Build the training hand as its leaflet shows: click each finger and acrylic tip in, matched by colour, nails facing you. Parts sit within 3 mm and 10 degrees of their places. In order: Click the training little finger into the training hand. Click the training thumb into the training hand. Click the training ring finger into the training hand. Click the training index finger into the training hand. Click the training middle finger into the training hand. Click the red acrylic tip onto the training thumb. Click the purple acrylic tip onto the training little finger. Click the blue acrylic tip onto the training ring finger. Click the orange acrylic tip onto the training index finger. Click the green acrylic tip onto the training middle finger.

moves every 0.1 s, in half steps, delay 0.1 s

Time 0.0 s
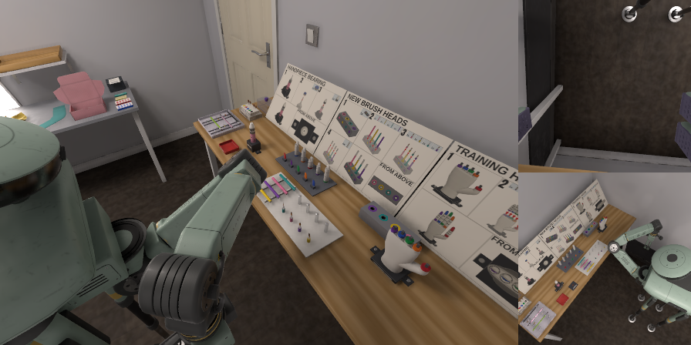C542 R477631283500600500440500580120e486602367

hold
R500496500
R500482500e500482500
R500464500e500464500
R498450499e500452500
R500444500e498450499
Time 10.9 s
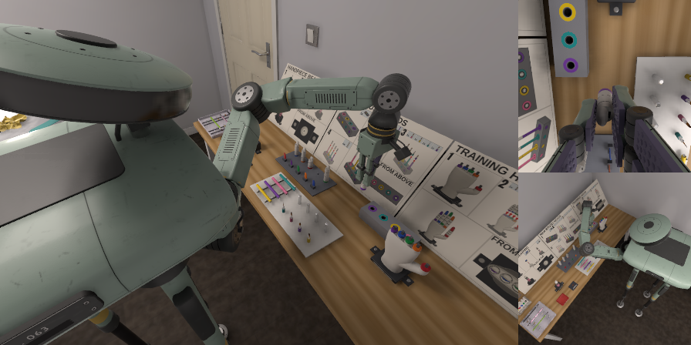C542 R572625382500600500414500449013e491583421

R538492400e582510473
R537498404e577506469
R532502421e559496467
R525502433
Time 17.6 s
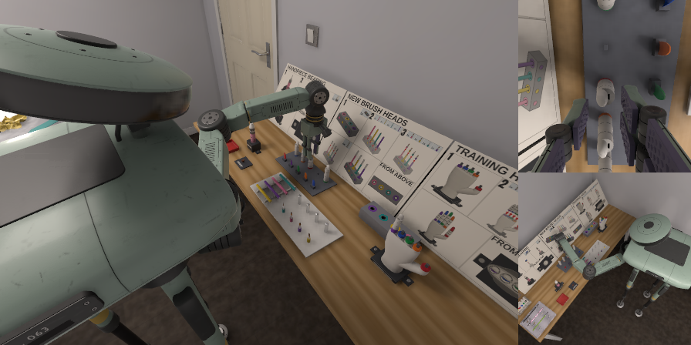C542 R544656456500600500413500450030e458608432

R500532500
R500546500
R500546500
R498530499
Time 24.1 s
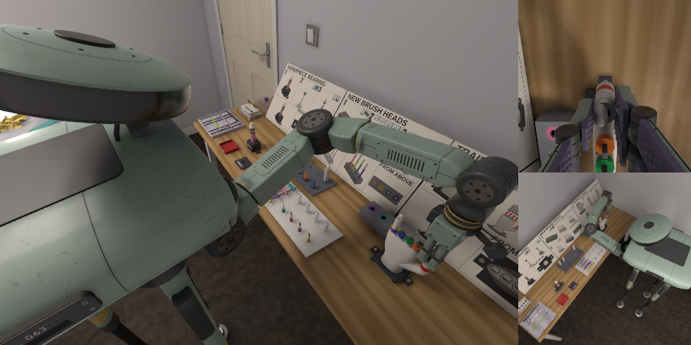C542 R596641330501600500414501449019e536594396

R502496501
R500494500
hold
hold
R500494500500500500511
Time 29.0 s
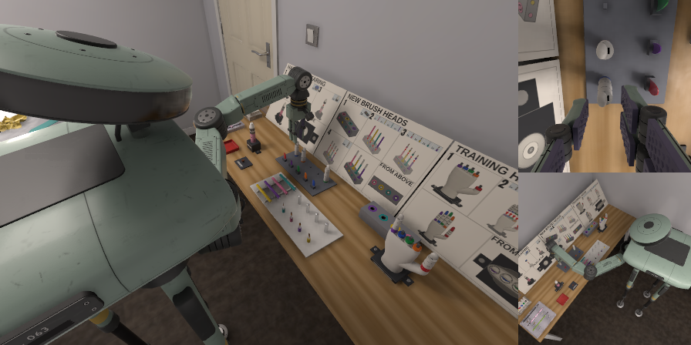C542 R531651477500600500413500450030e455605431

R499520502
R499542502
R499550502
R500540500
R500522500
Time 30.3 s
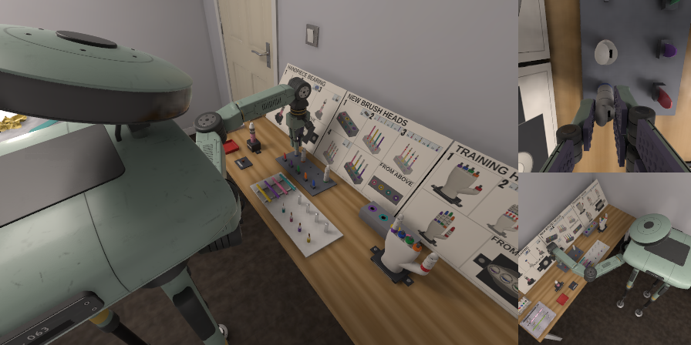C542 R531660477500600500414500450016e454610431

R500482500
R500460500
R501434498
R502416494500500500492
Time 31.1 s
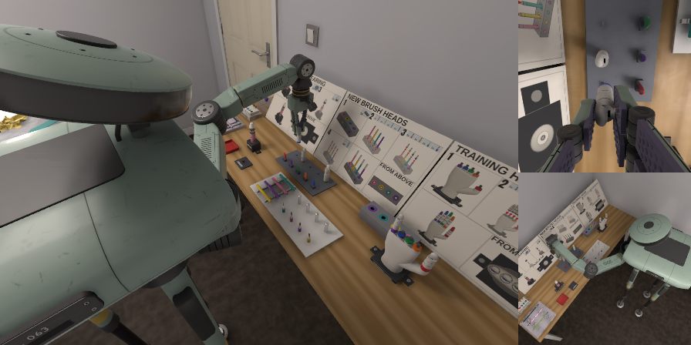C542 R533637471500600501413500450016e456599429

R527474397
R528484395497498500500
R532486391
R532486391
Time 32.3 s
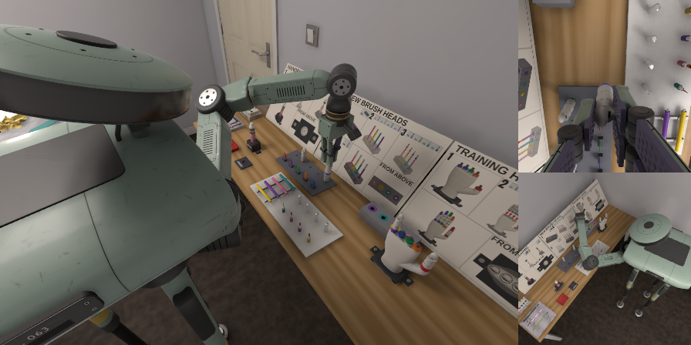C542 R551626405500600501414500450015e464585425

R530486394e564500499
R531486392e569492493
R531488395e575492488
R531486395e584498487
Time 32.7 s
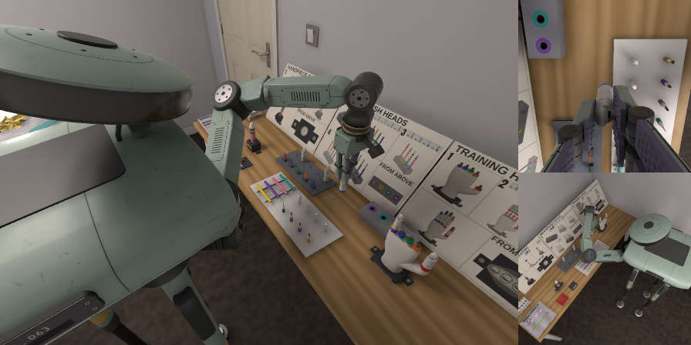C542 R557623383500600500414500449015e477582423

R531486392e586496481
R531486395e590502476
R533488396e590496466
R536492399e592502463
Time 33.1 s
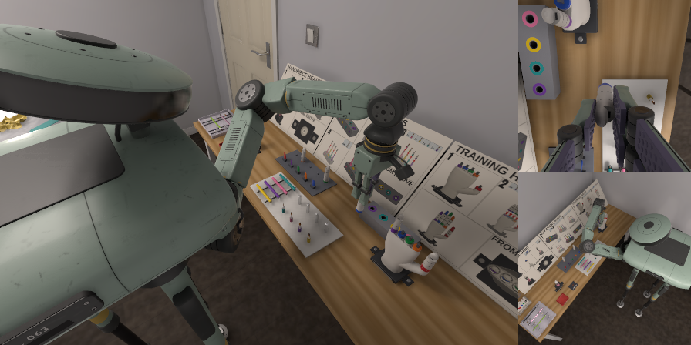C542 R563620361500600500414500450015e495581419

R537494410e588508462
R539498427e575508462
R551502461
R561502490500498497500
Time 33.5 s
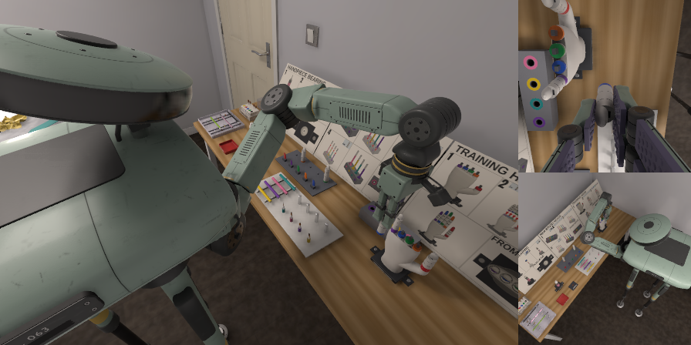C542 R571619343499600500414499450015e513582410

R565504515
R557504527
R543504526
R529502518
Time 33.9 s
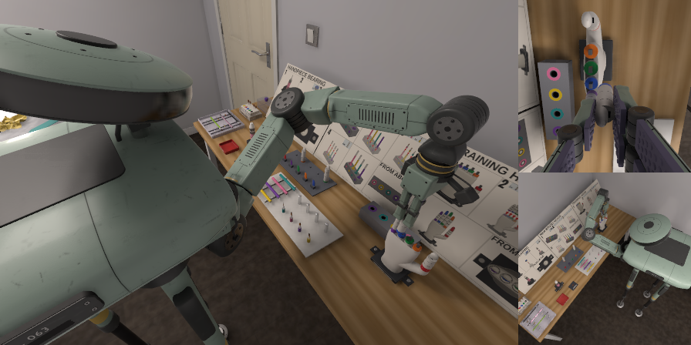C542 R583620346500600500414500449015e520583406

R515500510
hold
hold
hold
R500510500500496500500
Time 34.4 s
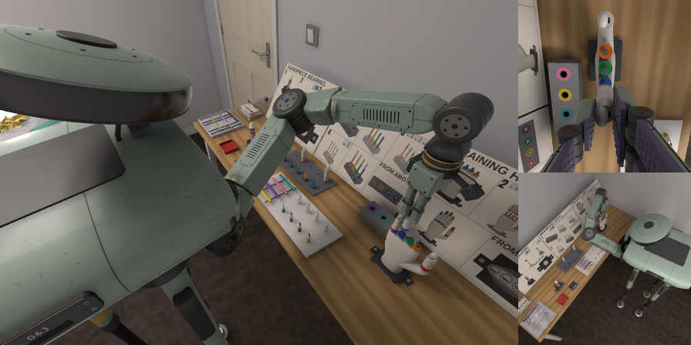C542 R586620348500600500414500449015e521583405

R500518500500490500500
R500520500
R500516500
R500516500
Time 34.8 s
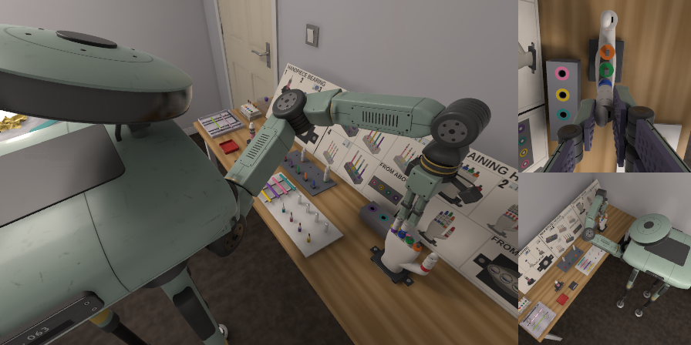C542 R586623348500600500416500445015e521584406

R500518500
R500520500
R500518500
R500518500
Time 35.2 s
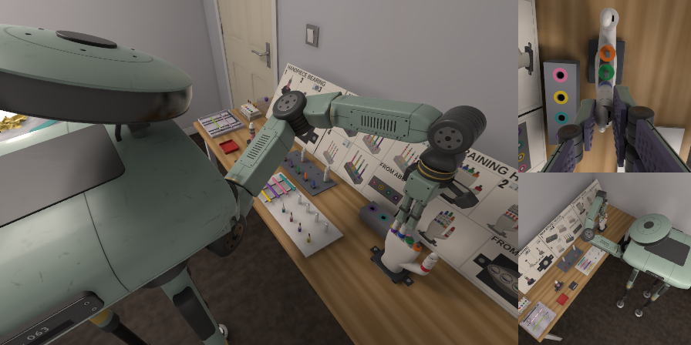C542 R586626348501600500416501445015e521586407

R500520500
R502520501
R502518501
R502506501
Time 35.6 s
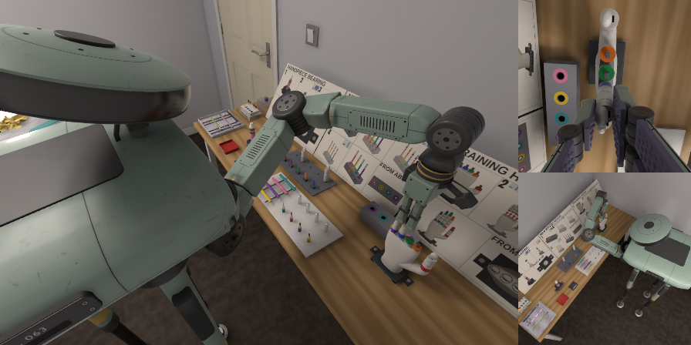C542 R586626348501600500416501445015e521586407

R500496500
R500494500
hold
hold
R500494500499500502515
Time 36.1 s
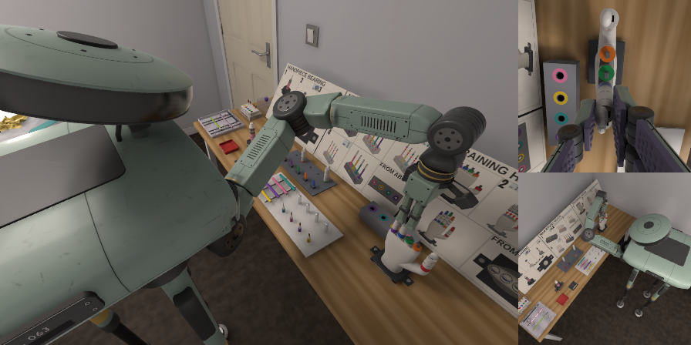C542 R586626348500600500416500445015e521586407

hold
hold
hold
hold
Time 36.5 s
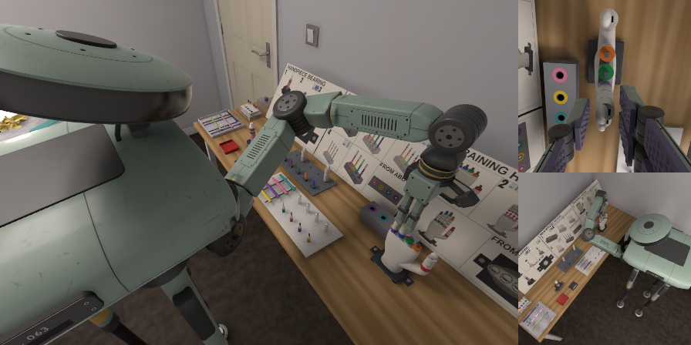C542 R586625348500600500416500445030e521585407

hold
R500492500
R500474500
R499458504
R496450512
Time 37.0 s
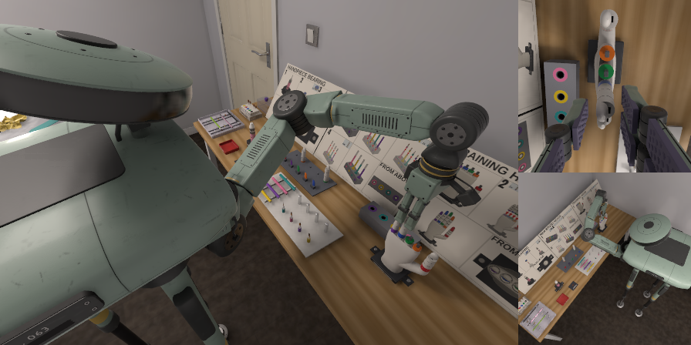C542 R586623348500600499416499445030e521585406

R489460530
R479480552
R470498578
R462512594
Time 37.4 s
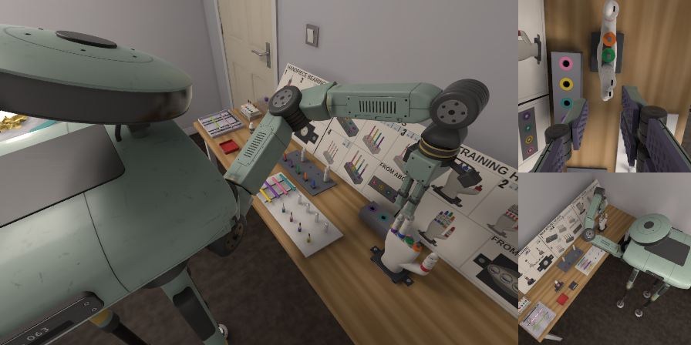C542 R584616353500600500416500445030e517582408

R458520602
R458526599502502501500
R458528599
R458530599502502501500
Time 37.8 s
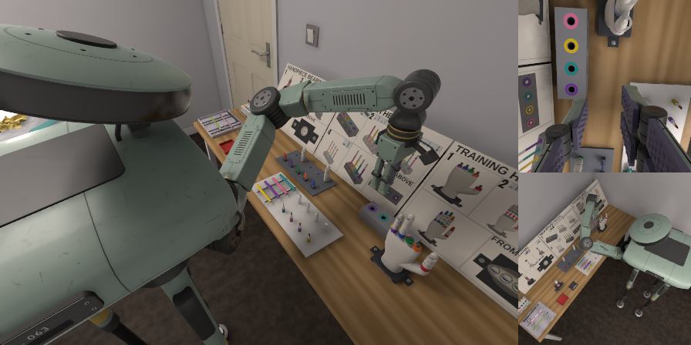C542 R576619374500600500416500445030e503587419

R457530601e421520532
R458530599500502500500e419504523
R458528599e421508520
R458528599500502500500
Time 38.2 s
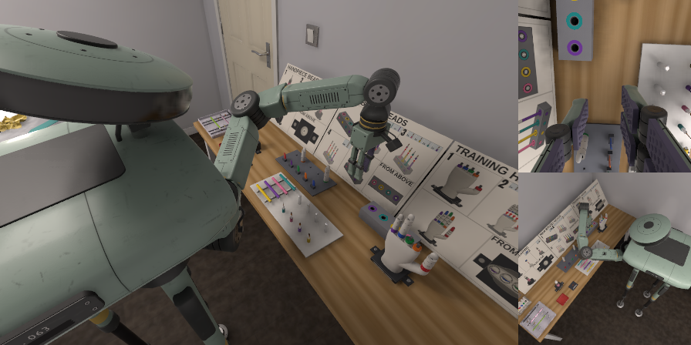C542 R567625394500600500415500447030e487591426

R457530601502502501500e433514511
R458530599502502501500e434500504
R457528601e439504503
R458528599500502500500
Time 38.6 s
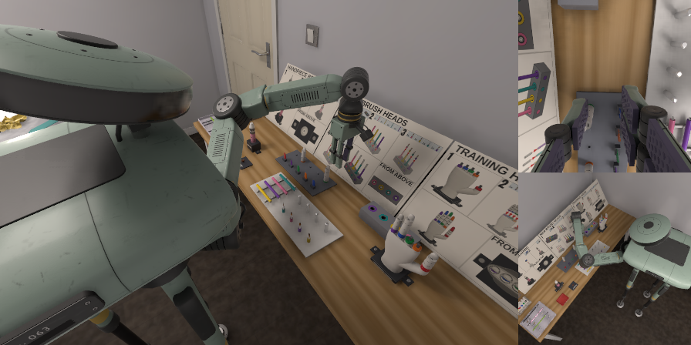C542 R559632415500600500415500448030e473594428

R458530599
R459528598e457508500
R457528601502502501500e459492494
R456528602e470498497
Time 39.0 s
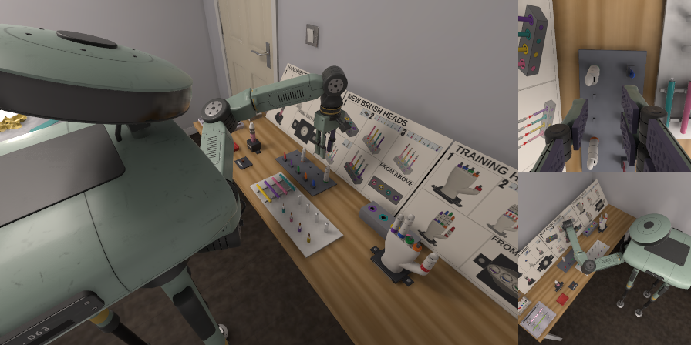C542 R550637436500600499414500449030e463598430

R458528599
R461530596501502498500
R465530584
R471534566
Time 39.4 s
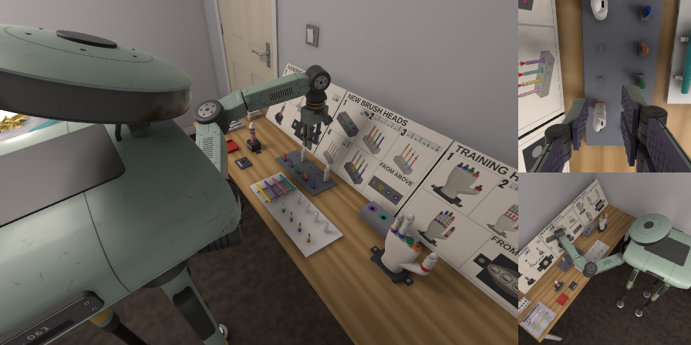C542 R542643456500600499413500450030e457600430

R482534542
R494534521
R499524504
hold
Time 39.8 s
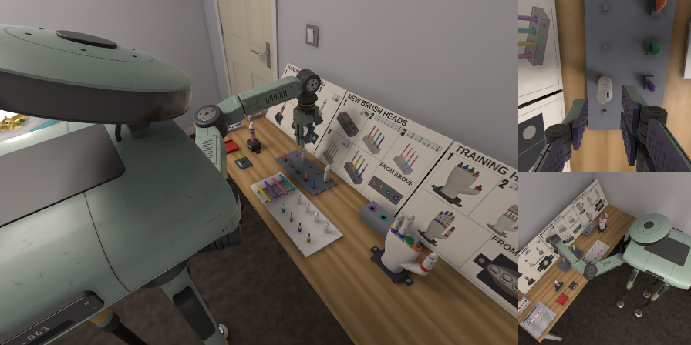C542 R537650466500600500413500450030e456604430

hold
hold
hold
R500522500
R499542502
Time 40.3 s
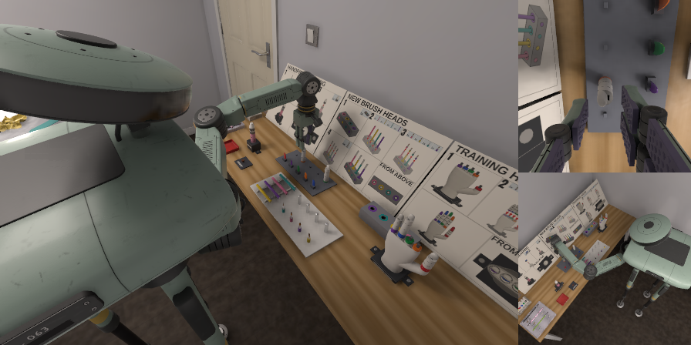C542 R537652466500600500413500450030e455605430

R499550502
R500540500
R500522500
hold
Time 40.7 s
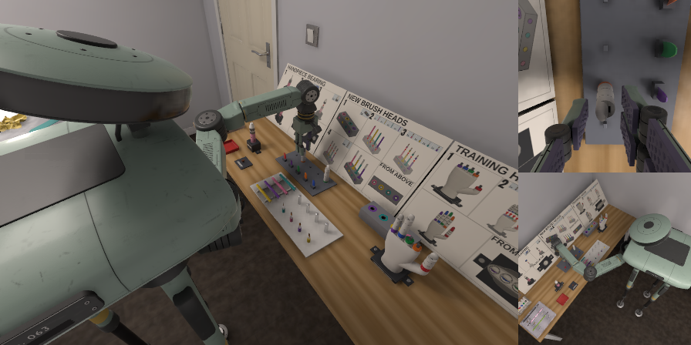C542 R537660466500600500413500450030e455609431

hold
R501500498500500500485
hold
R500500500
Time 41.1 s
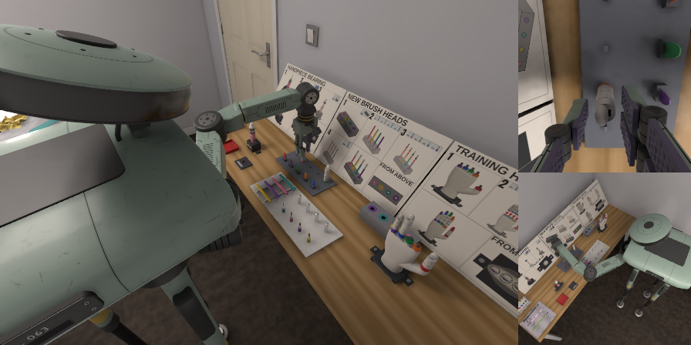C542 R537661466500600500413500450029e454609431

hold
hold
R500500500
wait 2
R500482500
